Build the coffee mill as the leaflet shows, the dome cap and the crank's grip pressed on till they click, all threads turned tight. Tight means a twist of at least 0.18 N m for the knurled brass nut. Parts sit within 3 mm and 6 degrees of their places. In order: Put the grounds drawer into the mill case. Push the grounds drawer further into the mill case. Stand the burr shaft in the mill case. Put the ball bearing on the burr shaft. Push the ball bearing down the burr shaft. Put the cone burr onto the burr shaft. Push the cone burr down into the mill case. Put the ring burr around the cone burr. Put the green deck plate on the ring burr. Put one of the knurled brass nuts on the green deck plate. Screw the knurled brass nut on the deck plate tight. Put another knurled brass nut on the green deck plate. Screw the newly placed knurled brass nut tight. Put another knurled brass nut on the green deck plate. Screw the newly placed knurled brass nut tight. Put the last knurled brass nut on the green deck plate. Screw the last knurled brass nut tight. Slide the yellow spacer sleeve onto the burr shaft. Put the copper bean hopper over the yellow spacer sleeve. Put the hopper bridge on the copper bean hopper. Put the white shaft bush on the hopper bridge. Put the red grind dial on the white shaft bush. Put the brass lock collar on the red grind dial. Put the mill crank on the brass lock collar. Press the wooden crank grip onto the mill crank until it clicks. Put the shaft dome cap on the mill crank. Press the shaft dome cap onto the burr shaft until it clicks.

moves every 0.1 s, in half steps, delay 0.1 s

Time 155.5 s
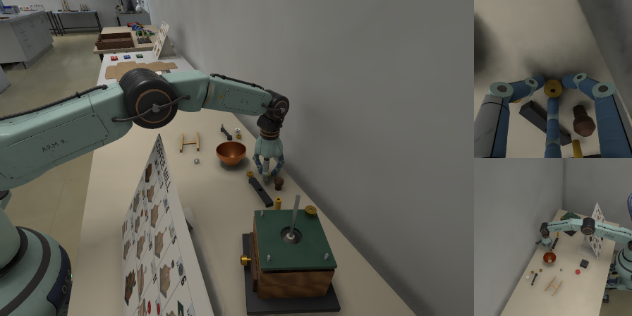C535 R524631413500600500572500431029t500479647i520511647m479512646e453544369

Rt500506500i495497500m504497500
Rt500501500i497498500m504497500
Rt500503498i496497497m503498498
Rt500507496i490494494m509495495
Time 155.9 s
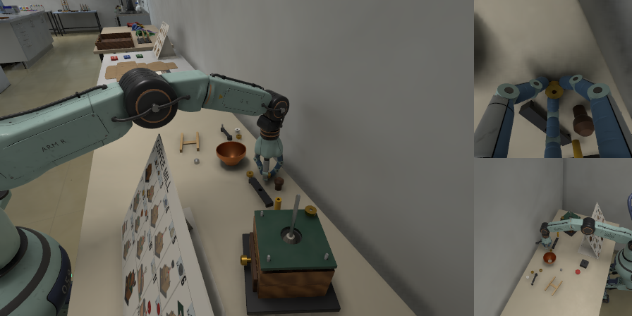C535 R524631413500600500572500431021t500484648i516509648m482510647e453544369

Rt500512494i486492492m513493493
R500496500m514492493
R498478499500494500500
R494456493500486500500
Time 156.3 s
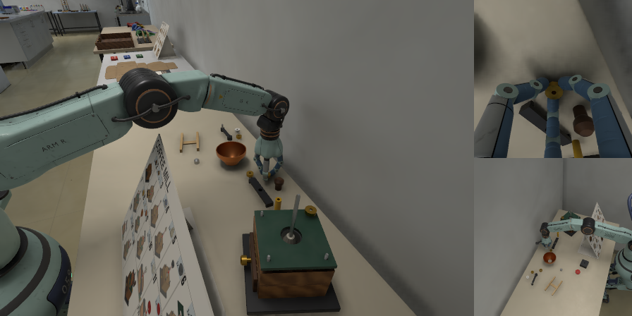C535 R524630413500600500572500431019t500485646i515508646m483510646e453544369

R486436475500468500500
R478424454500450500500
R474422439500436500500
R476432432500432500500
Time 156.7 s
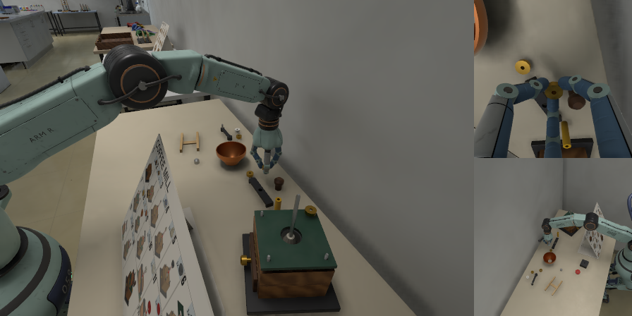C535 R521618408500600500587500450019t500485646i515508646m483510646e450529365

R480442431499430502500
R483450434499428502500
R486454435498428501500
R487454435500428500500
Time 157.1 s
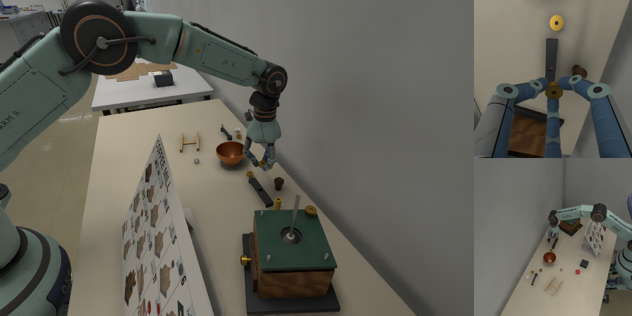C535 R516605393500600500600500500019t500485646i515508646m483510646e444512356

R488460437500430500500i486494493
R489462439498428501500
R490464438498428501500
R492466436498428501500
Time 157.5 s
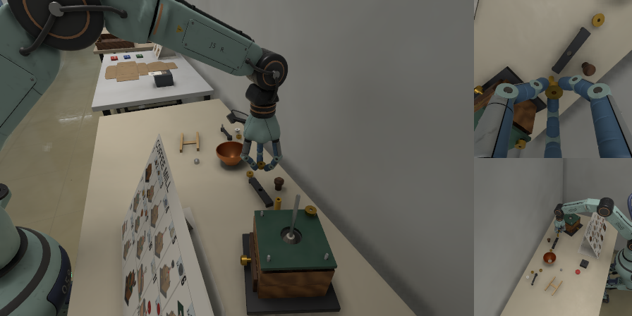C535 R514595379500600501585500552019t500485646i515509646m483510646e438502348

R492468438498428501500
R492468438500428500500
R494470435500428500500
R494472435498430501500
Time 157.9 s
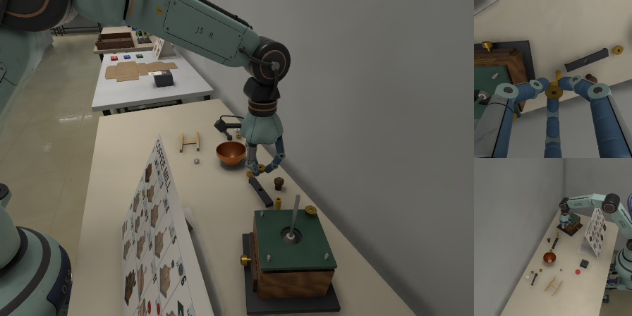C535 R512588365500600501546499589019t500485646i515509646m483510646e434495341

R493474433498428501500
R495476433500428500500
R496478428500428500500
R499480423498428501500
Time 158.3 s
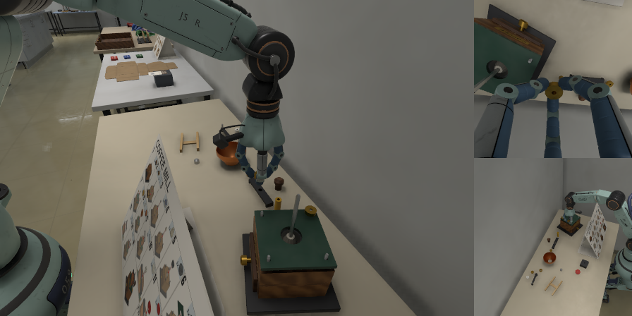C535 R511582351500600501494499600018t500485646i515509646m483510646e430491335

R500484421498430501500
R501488416500428500500
R505500409500428500500
R508514406499430498500
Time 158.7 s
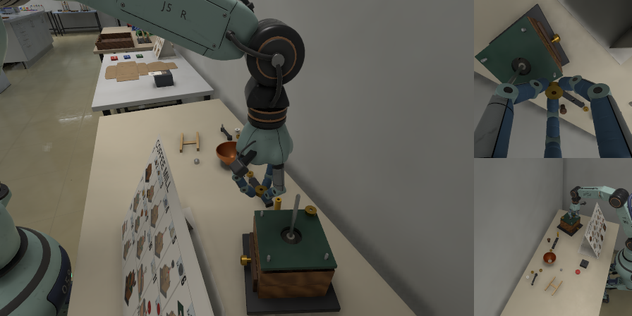C535 R510579333499600501444499583018t500485646i515509646m483510646e428489330

R512532419499440498500
R513544436498450501500
R510544464498466501500
R506536484499478498500
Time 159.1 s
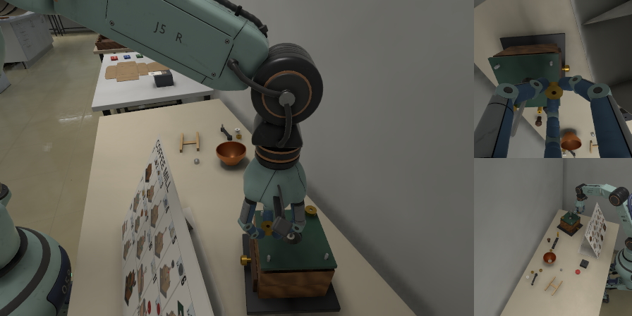C535 R513585316499600501413499549018t500485646i515509646m483510646e432491324

R501518496499490498500i487493493m515492492
hold
R500500500
hold
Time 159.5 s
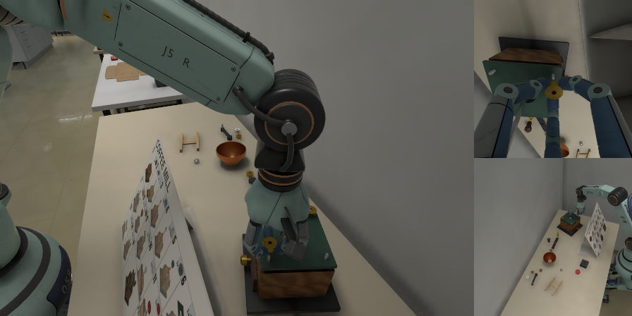C535 R513590313499600501408499540018t500485646i515509646m483510646e434493323

R501502502
R501514502
R500528500
R500530500
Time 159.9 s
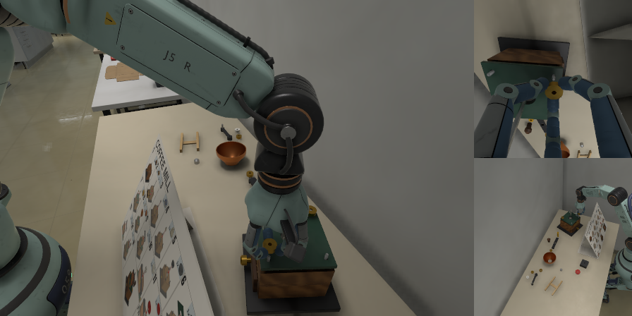C535 R513592313500600501409499540018t500485646i515508646m483510646e434493323

R500524500
R500518500
R500514500
hold
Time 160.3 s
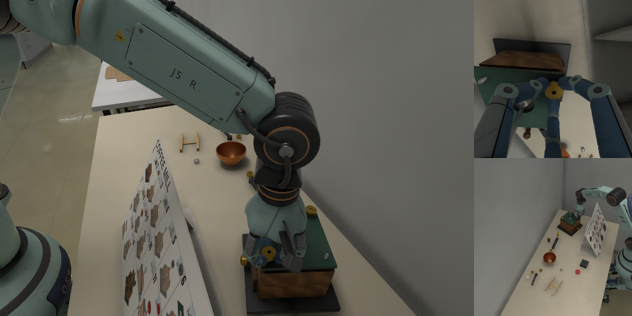C535 R513596313499600501409499540018t500485646i515508646m483510646e436495323

R500502500
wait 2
R501504502
R501506502498508501500
R500504500498546501500
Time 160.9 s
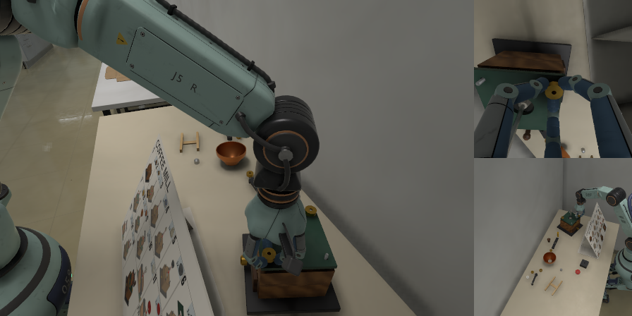C535 R513598313500600501409499540018t500485646i515508646m483510646e437495323

R498504501500586500500i486495494
R498504501500606500500
R498504501500612500500
R498504501500610500500i485496493m513491493
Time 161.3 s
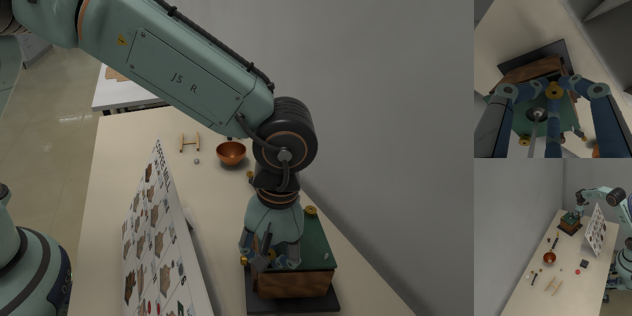C535 R513598313500600500442500582018t500485646i516508646m484511646e437495323

R499504502500612500500
R499504502500612500500
R499504502500610500500
R499504502500612500500
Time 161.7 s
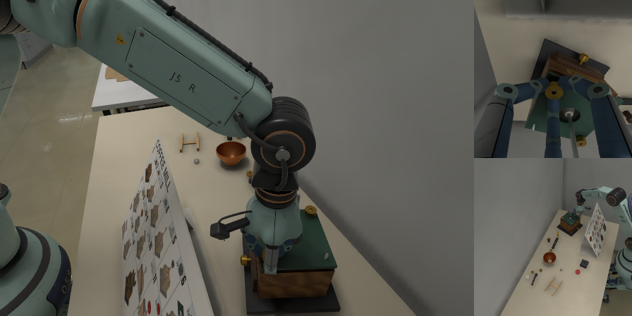C535 R512598313500600500520501598018t500485646i515508646m484510646e436495323

R499502504500614500500
R501502504502614499500
R501504502502610499500
R501504502500612500500
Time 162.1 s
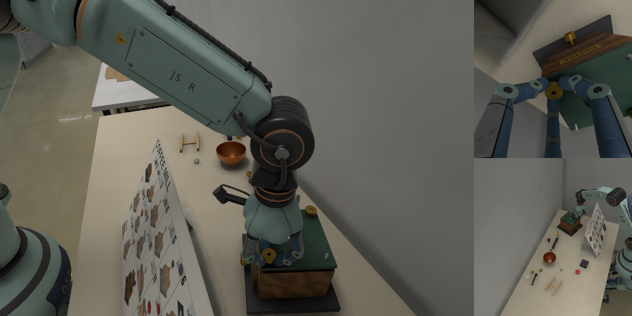C535 R512598314499600500586501551018t500485646i515508646m483510646e436495323

R501502504500610500500
R503502503500610500500
R502504501500612500500
R502504501500612500500
